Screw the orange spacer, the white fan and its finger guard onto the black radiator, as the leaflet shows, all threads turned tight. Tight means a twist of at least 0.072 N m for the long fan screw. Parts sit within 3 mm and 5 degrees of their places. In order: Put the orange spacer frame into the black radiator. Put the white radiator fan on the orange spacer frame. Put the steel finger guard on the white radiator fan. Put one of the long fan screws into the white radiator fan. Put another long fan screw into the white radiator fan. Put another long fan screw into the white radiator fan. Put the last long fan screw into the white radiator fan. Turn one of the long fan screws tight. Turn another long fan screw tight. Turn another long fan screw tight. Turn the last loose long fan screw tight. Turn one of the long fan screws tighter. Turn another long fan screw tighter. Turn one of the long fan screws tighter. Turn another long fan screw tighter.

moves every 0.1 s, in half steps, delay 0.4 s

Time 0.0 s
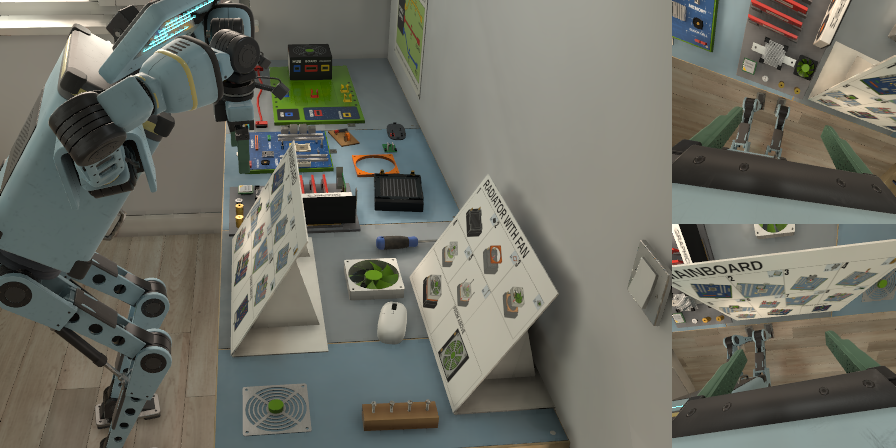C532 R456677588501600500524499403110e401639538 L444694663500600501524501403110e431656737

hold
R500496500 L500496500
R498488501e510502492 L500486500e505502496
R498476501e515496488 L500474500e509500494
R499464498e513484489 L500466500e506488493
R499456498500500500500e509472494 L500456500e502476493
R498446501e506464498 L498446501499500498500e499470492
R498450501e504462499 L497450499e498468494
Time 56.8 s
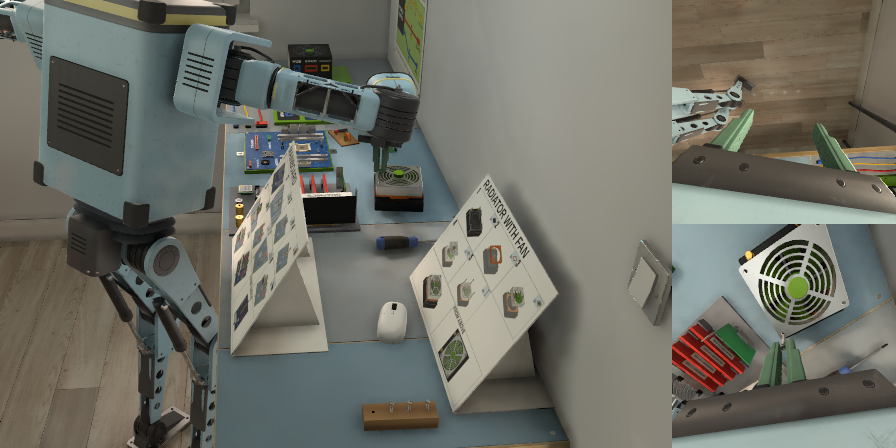C532 R534731683502600501596498472008e532660606 L344696757498600500520500598082e274649729

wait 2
R499502502
R499504502499500502500
R499506502
R500508500
R500510500
R500512500
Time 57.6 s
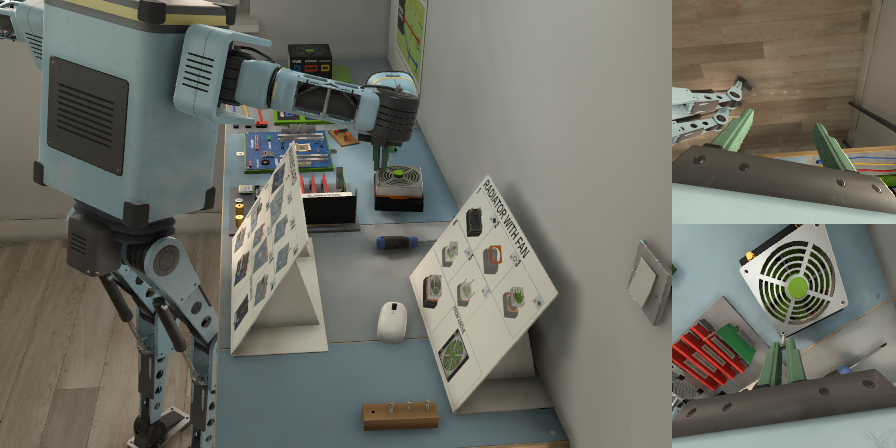C532 R534730683502600501596498472008e532660606 L344696757498600500520500598082e274649729

R500500500
hold
hold
hold
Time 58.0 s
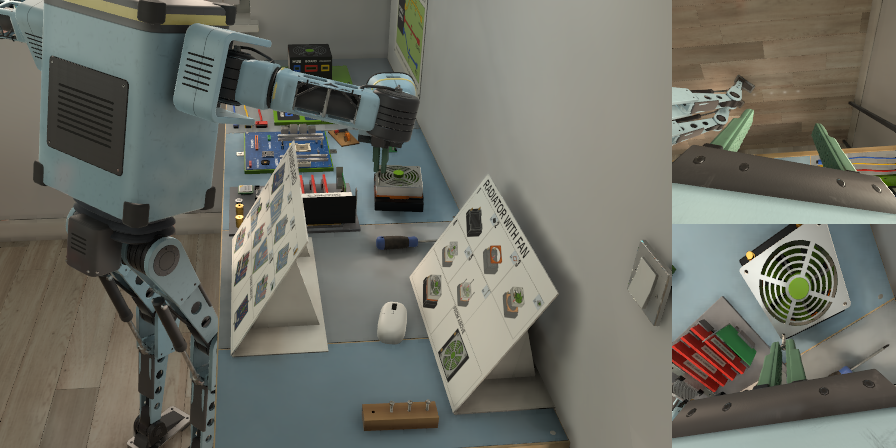C532 R534731683501600501596499472008e532661607 L344696757498600500520500598082e274649729

hold
hold
hold
R499498497
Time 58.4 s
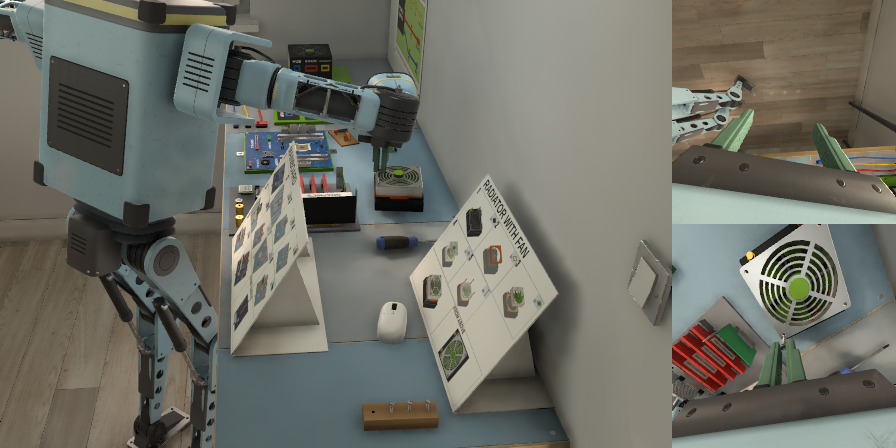C532 R534731683501600501596499472008e532661607 L344696757498600500520500598082e274649729

R500496500
hold
R501500503
R499504502
R500506500
R500508500
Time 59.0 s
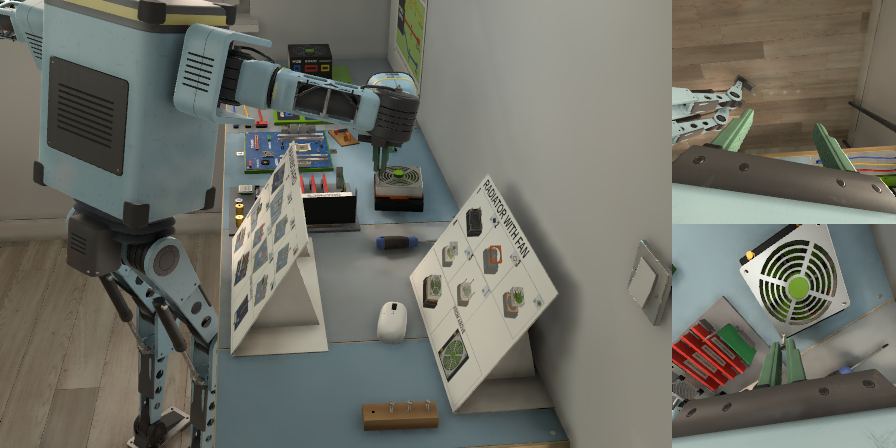C532 R534731683501600501596499472008e532661607 L344696757498600500520500598082e274649729

R500512500
R500500500
hold
hold
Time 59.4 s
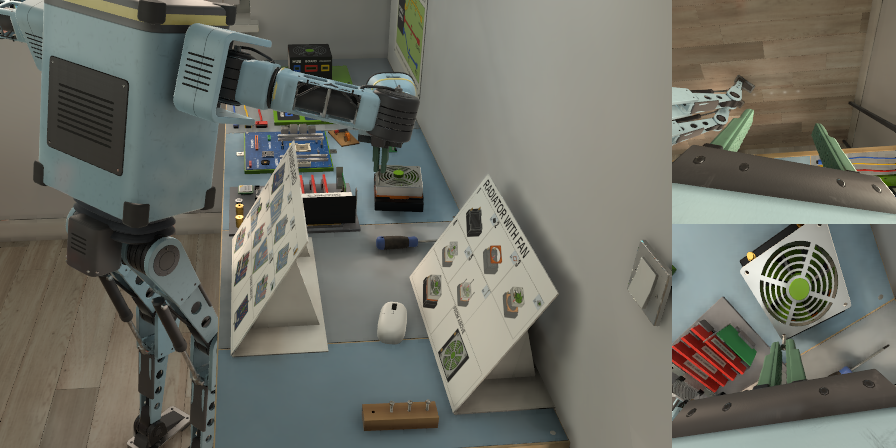C532 R534731684501600501596499472008e532661607 L344696757498600500520500598082e274649729

hold
hold
hold
hold
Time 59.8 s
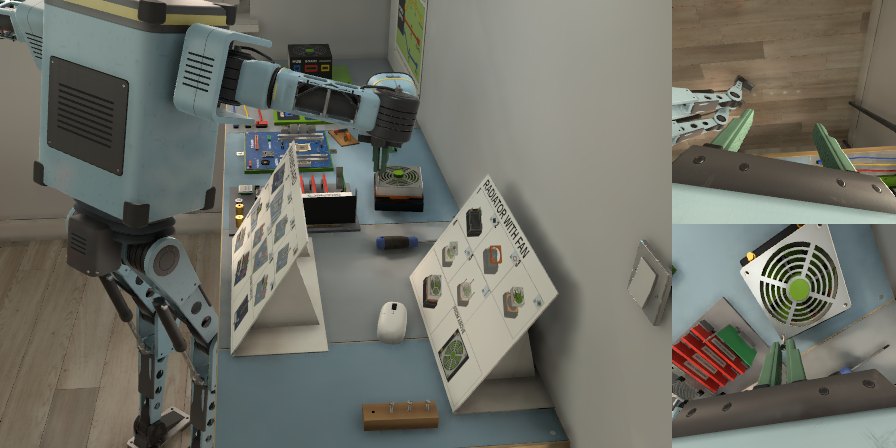C532 R534731684501600501596499472008e532661607 L344696757498600500520500598082e274649729

R500498500
R500496500
R499496497
R498500495
R499502496
R501506498
R501508498
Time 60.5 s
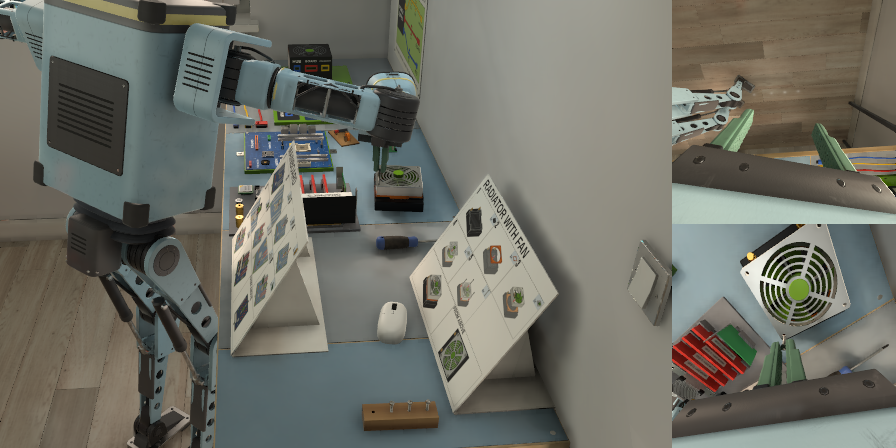C532 R534731684501600501596499472008e532661607 L344696757498600500520500598082e274649729

R498510499
R500500500
hold
hold
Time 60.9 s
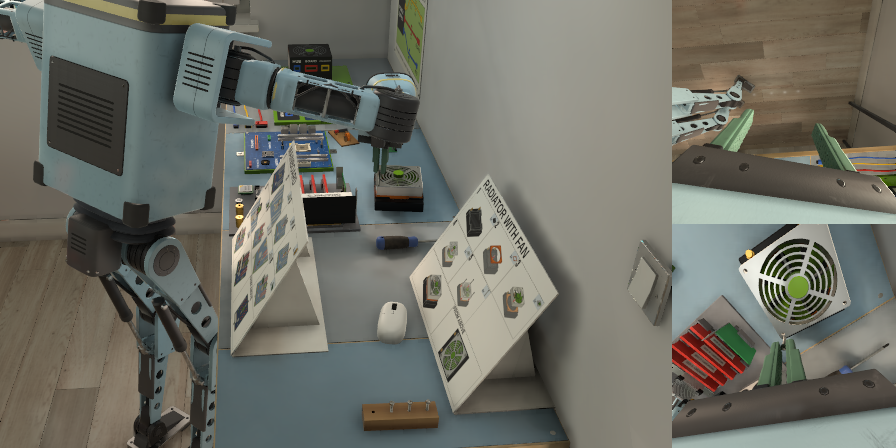C532 R534731683501600501596499472008e532661606 L344696757498600500520500598082e274649729

hold
hold
hold
hold
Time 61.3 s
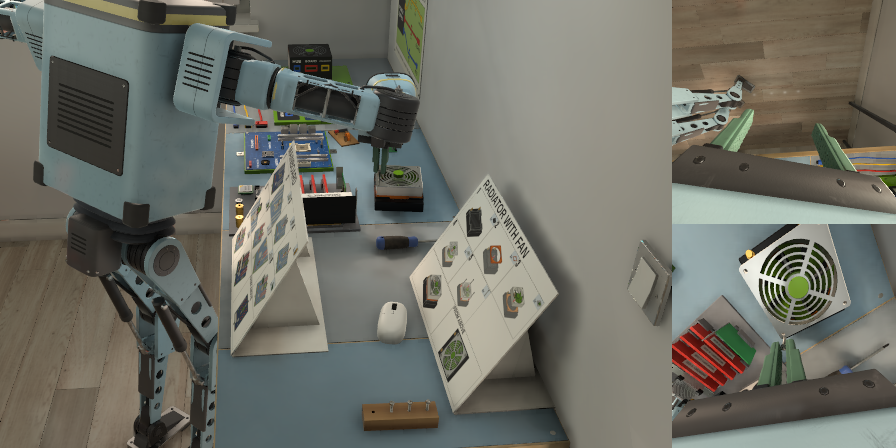C532 R534731683501600501596499472008e532661606 L344696757498600500520500598082e274649729

R498498499
R498496499
R499496502
hold
R499502502
R499506502
R500508500
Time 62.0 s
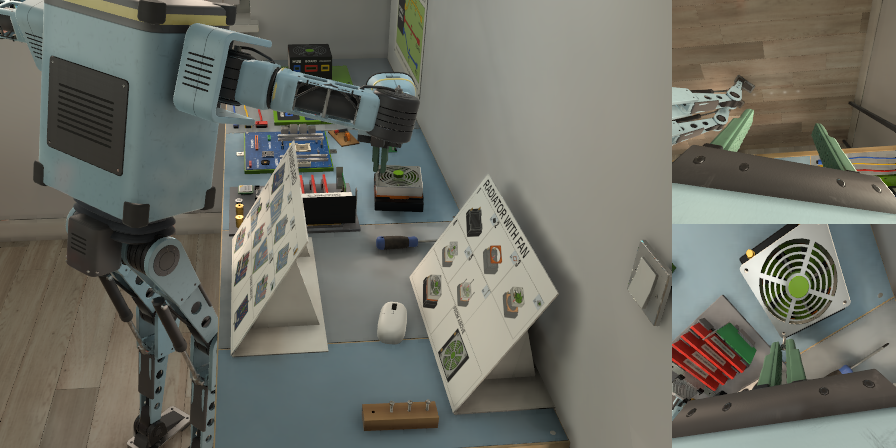C532 R533731683501600501596499472008e532661606 L344696757498600500520500598082e274649729

R500510500
R498514499
R500500500
hold
